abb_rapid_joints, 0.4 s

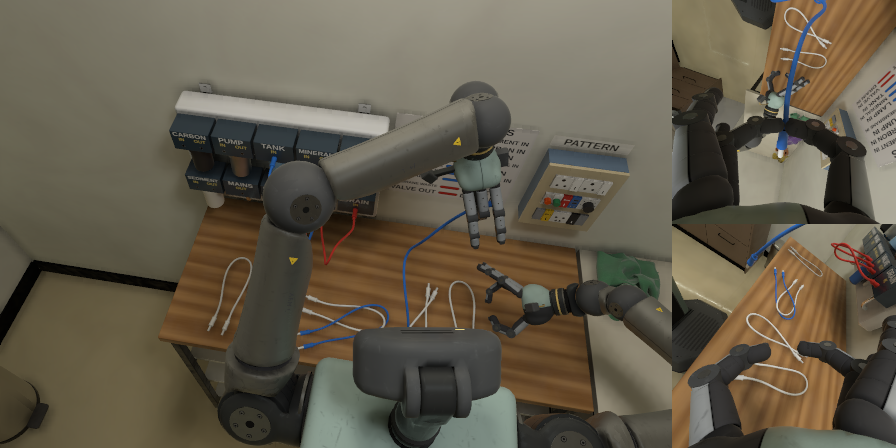R joints 103 77 -122 115 -32 41 103, 434 -199 220, -3 86 -52, 81 32 49, 27, tips 0 -23 128, 23 102 129, 0 22 130, -23 102 130. L joints 146 -1 -112 70 -71 70 3, 468 -94 556, -10 -26 -96, 96 22 -16, 0, tips 0 10 128, 23 -75 146, 0 -7 130, -23 -75 146. Torso joints 775. Base. Camera -131 87 1329, 56 8 -83, 17 -99 2
T_ROB_R: MoveAbsJ [102.9,77.2,-122.1,115.0,-31.6,40.9,102.8], vmax, fine, tool0;
T_ROB_R: g_MoveTo 27.2;
T_ROB_R: Set_thumb [0.0,-23.1,128.4];
T_ROB_R: Set_index [23.0,102.3,128.9];
T_ROB_R: Set_middle [0.0,21.8,130.2];
T_ROB_R: Set_ring [-23.0,101.9,129.9];
T_ROB_L: MoveAbsJ [146.0,-0.9,-111.8,70.4,-70.8,70.1,3.5], vmax, fine, tool0;
T_ROB_L: g_MoveTo 0.0;
T_ROB_L: Set_thumb [0.0,10.4,128.5];
T_ROB_L: Set_index [23.0,-75.0,145.9];
T_ROB_L: Set_middle [0.0,-7.2,130.4];
T_ROB_L: Set_ring [-23.0,-75.1,146.3];
Set_torso [774.6];
Set_base [0.0,0.0,0.0];

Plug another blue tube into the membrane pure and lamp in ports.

T_ROB_R: MoveAbsJ [99.1,75.3,-121.3,115.1,-25.7,40.2,112.8], vmax, fine, tool0;
T_ROB_R: g_MoveTo 27.5;
T_ROB_R: Set_thumb [0.0,-23.4,128.4];
T_ROB_R: Set_index [23.0,102.4,128.8];
T_ROB_R: Set_middle [0.0,21.9,130.1];
T_ROB_R: Set_ring [-23.0,103.0,129.2];
T_ROB_L: MoveAbsJ [147.3,2.9,-113.5,72.5,-69.5,68.4,19.4], vmax, fine, tool0;
T_ROB_L: Set_thumb [0.0,1.2,122.2];
T_ROB_L: Set_index [23.0,-75.6,145.6];
T_ROB_L: Set_middle [0.0,8.7,120.1];
T_ROB_L: Set_ring [-23.0,-76.5,145.7];
Set_torso [773.7];
Set_base [0.0,0.1,0.0];
